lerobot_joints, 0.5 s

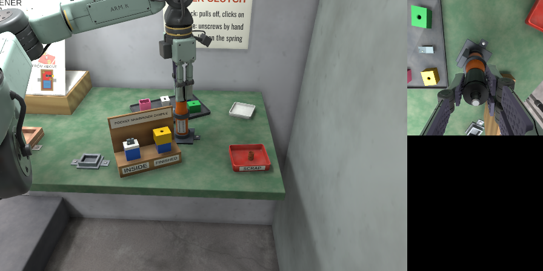R joints -56 96 77 100 -98 -101 164, 724 50 913, 0 0 -100, -50 -87 0, 29. Torso joints 621. Base. Camera 131 -399 1290, 69 44 -58, 54 -84 1
{"j1.pos": -56.2, "j2.pos": 95.7, "j3.pos": 77.4, "j4.pos": 100.4, "j5.pos": -98.3, "j6.pos": -101.3, "j7.pos": 164.3, "grip.pos": 24, "t1.pos": 620.7, "forward.pos": 0.0, "left.pos": 0.0, "turn_left.pos": 0.0}

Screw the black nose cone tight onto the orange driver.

{"j1.pos": -56.2, "j2.pos": 96.1, "j3.pos": 77.8, "j4.pos": 100.4, "j5.pos": -98.5, "j6.pos": -100.8, "j7.pos": 152.4, "grip.pos": 37, "t1.pos": 620.7, "forward.pos": 0.1, "left.pos": 0.0, "turn_left.pos": 0.0}
